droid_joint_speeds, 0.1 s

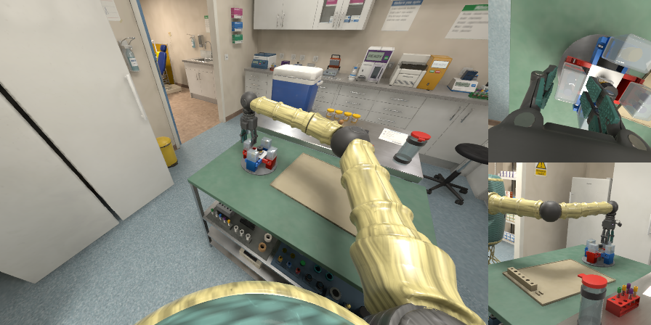R joints 90 32 93 70 89 94 84, 930 -207 138, 0 -1 -100, -72 -69 1, 54. Torso joints 652. Base. Head -12 40. Camera 134 -18 650, 75 -15 -64, -20 -98 0

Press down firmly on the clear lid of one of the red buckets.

[-0.03, 0.02, -0.02, 0.03, -0.01, -0.05, 0.01, 0.52, 0.000, 0.000, 0.000, 0.00, 0.00, 0.00]
